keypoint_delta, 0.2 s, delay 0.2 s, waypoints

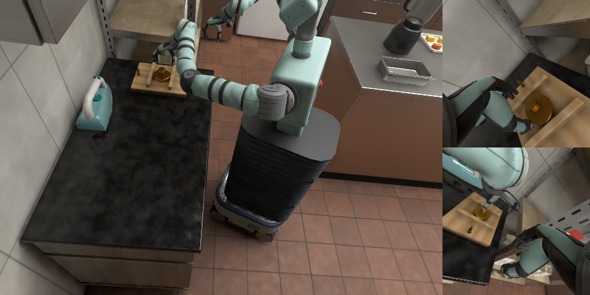R 43 703 1183, 0 100 0, -92 0 39, 42, tips 13 12 104, 17 66 105, 4 66 105. L -164 802 1102, 0 100 0, 100 0 -3, 57, tips 13 -6 104, 18 -77 105, 4 -75 105. Base. Camera 935, 10 79 61, 99 -12 0

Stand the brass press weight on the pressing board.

R500500500504500499496500501t500499500i501501500m500500500 L534456484496500501504500499t500500500i500505500m500503500 B500500500
